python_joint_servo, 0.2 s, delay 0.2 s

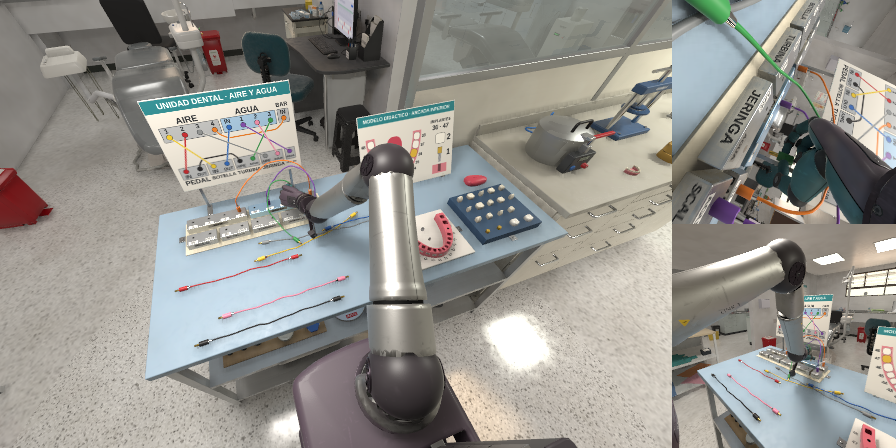R joints 18 67 26 85 -24 -33 -88, 769 27 896, 84 -36 -40, 37 93 -4, 1, tips 18 35 106, 20 57 108, 7 45 63, -10 43 56, -22 42 51. Torso joints 726. Base. Camera 16 128 1607, 60 -21 -77, -33 -94 0
arm.servo_j([0.322, 1.172, 0.447, 1.484, -0.420, -0.585, -1.534])
arm.gripper.move(0.001)
arm.move_thumb(0.018, 0.035, 0.106)
arm.move_index(0.020, 0.057, 0.108)
arm.move_middle(0.007, 0.045, 0.063)
arm.move_ring(-0.010, 0.043, 0.056)
arm.move_little(-0.022, 0.042, 0.051)
torso.move(0.726)
base.move(0.000, 0.000, 0.000)

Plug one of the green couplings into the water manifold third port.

arm.servo_j([0.325, 1.255, 0.463, 1.333, -0.508, -0.511, -1.475])
arm.gripper.move(0.000)
arm.move_thumb(0.022, 0.048, 0.099)
arm.move_index(0.021, 0.043, 0.099)
arm.move_middle(0.007, 0.045, 0.062)
arm.move_ring(-0.010, 0.043, 0.055)
arm.move_little(-0.021, 0.041, 0.051)
